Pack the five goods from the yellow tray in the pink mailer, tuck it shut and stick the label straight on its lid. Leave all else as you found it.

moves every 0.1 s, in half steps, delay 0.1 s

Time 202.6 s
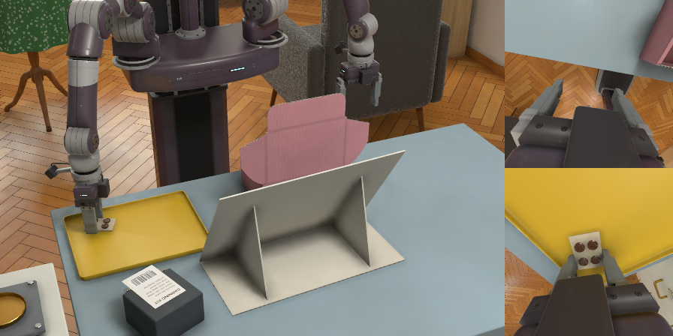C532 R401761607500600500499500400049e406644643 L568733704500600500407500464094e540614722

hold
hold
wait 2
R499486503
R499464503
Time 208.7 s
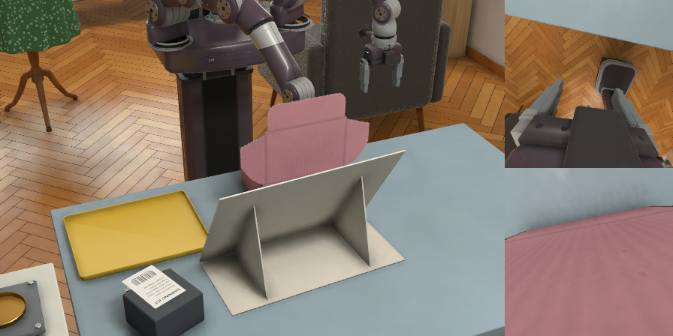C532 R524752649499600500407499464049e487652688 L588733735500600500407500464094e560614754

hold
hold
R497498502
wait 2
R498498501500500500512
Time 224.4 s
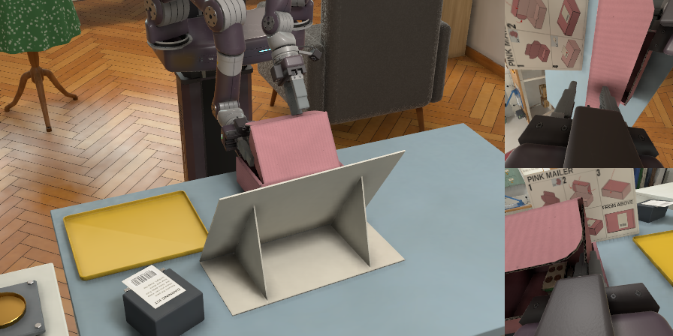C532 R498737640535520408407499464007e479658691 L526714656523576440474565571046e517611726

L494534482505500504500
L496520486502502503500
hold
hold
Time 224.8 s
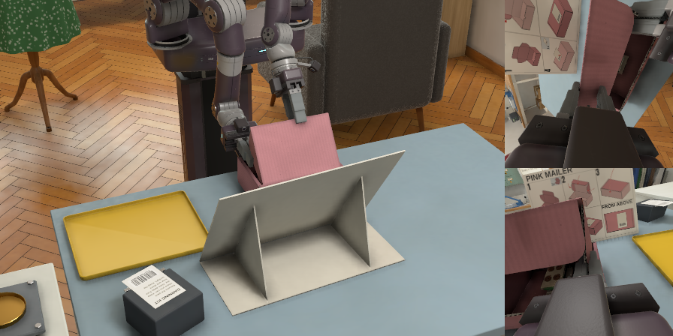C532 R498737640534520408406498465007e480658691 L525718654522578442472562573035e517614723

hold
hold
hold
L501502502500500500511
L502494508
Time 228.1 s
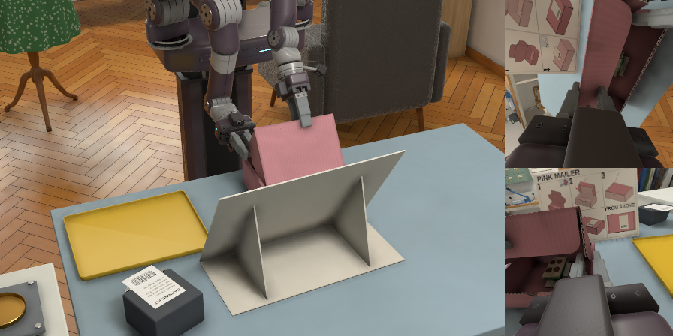C532 R493734648540519410409495458018e477656692 L529720652522579442473562574036e519615721

R457490525489496525500 L498510513491502496500
R456496504485496534500 L496516516485504495500
R459498496483496535500 L492520518483504494500
R459498496485496534500 L493522520483504494500
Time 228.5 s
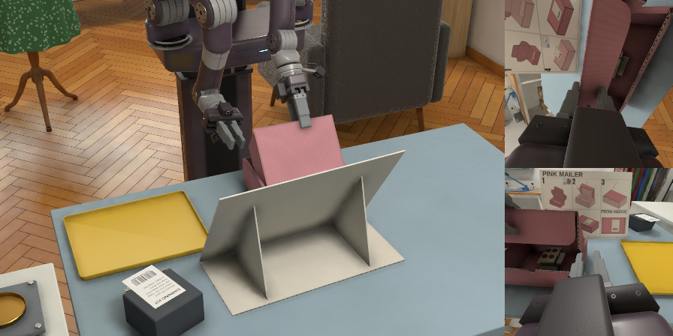C532 R484732653539520410414473457018e471656689 L528723654523574436476568569036e517618721

R458498494485496534500 L493526520484502496500
R461494492485496534500 L493526520485500495500
R464494490485496534500 L494528517485500495500
R470494487483496535500 L496528516485500495500
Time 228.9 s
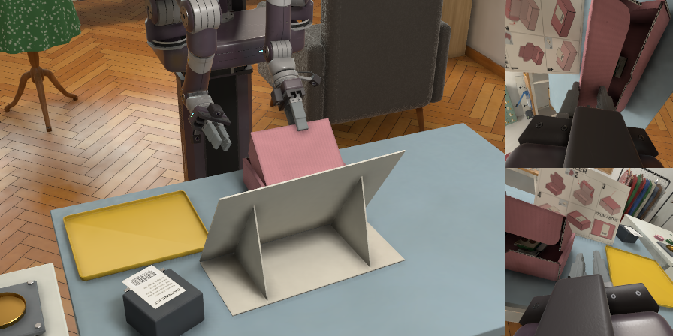C532 R475732651537519409426447459018e461656684 L526728658525564428479577561036e514625718

R475492484485496534500 L497530515485500495500
R478488482486496536527 L498526513488500495500
R484488479486496536500 L497520511494502497500
R489486476485496534500 L499514510505500501500
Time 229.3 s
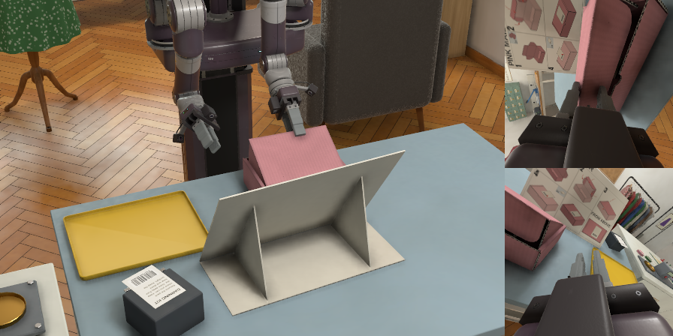C532 R470730647535519408445425463035e454654682 L526734661527556422482583553036e511633714

R494484473485496534500 L500508507520500507500
R499484470485496534500 L500502507529500511500
R504482467483496535500 L500498507532500512500
R506480466484496537500 L500500507535500512500
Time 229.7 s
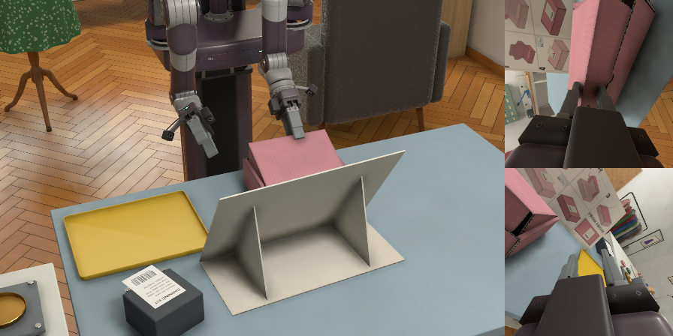C532 R469727640534517407468409472045e452650681 L525736662523569432478572566035e514627716

R506480466486496536500 L500502507534500511500
R507480468487496533500 L498502508528500509500
R506482471487496530500 L499502505521500509500
R506484478490498522500 L498500504513500506500
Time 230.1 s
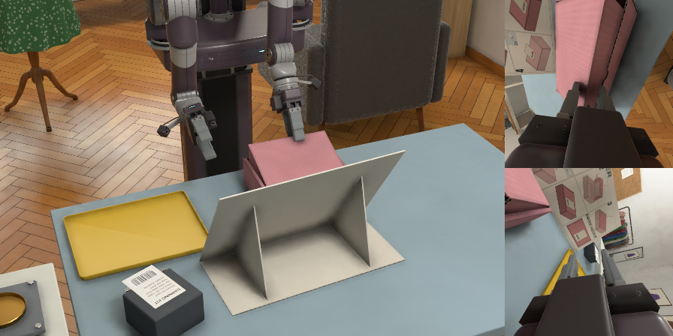C532 R470724633533516407494402482045e452646681 L525736663518585450473553580035e517622717

R502492492
hold
R499498503500500500500
hold
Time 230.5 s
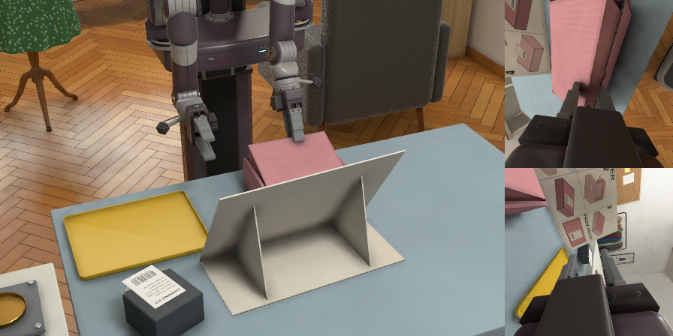C532 R471722630532515407502401485045e453646681 L525736663516587453472550582035e518622717

L502500503
hold
hold
L501500502500500500535
hold
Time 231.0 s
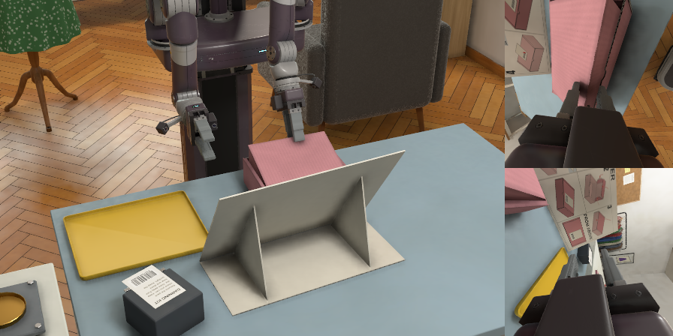C532 R471722630532515407501401485045e452646681 L525736663516587453472550582035e518622717

hold
hold
L499504510
L494514522
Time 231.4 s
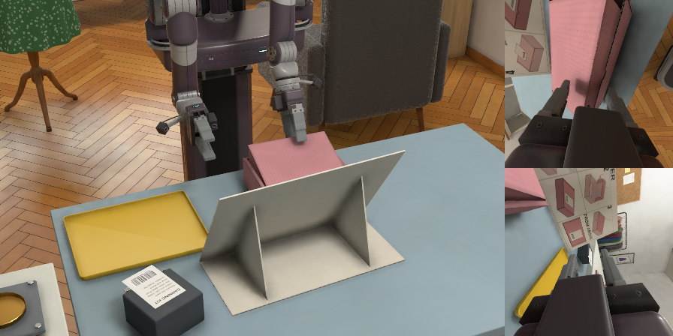C532 R471722630532515407501401485045e452646681 L525736663516587453472550582070e517622717

L492520526
L493524520
R501498502 L496526514
L499528510
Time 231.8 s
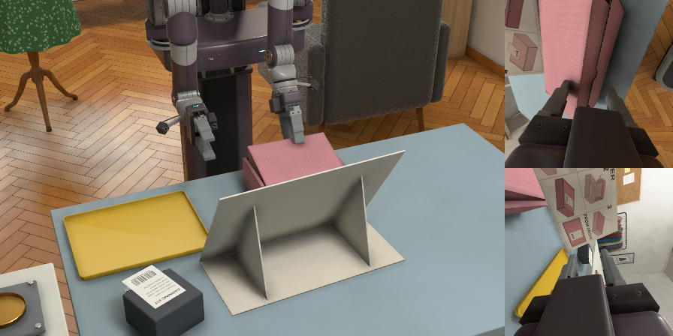C532 R471722630532515407501401485045e453646681 L523741667516586452472550582070e516626716

L500528507
L500524504
L500520504
L500518504
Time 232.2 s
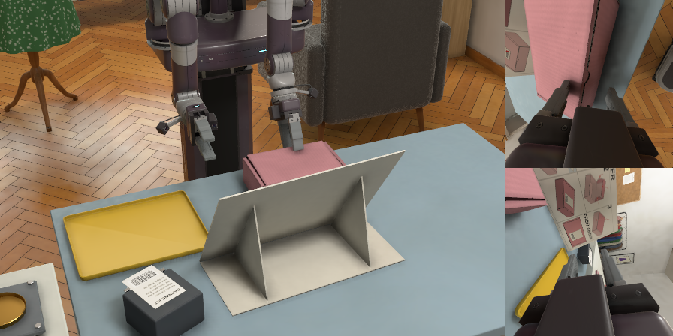C532 R471722630532515407501401485045e453646681 L523747668516586452472550582070e515631713

L501514502
hold
hold
hold
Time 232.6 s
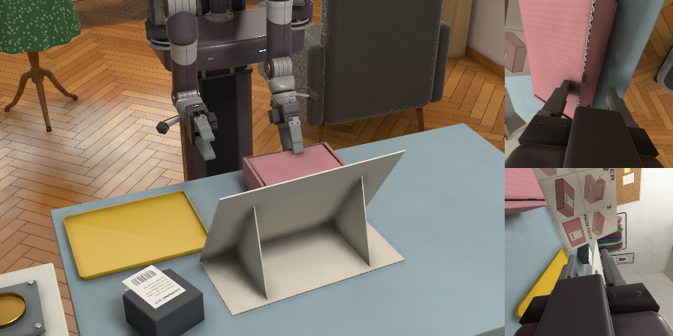C532 R471722631532515407501401485045e453646681 L523748668517586451472552581071e515632713

L499484503
L501460502504502502460
L500440493501508502460
L501432486498518501460
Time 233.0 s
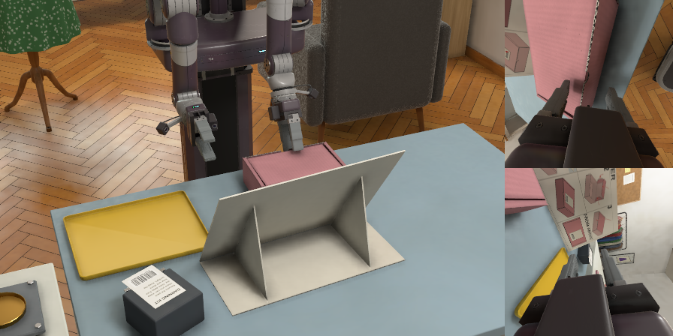C532 R471723630532515407501401484045e453646681 L523743668515586452473550582056e516625716

L501438474496526500460
L502450467494532501500
L499456462494536501500
L499456462493538500500
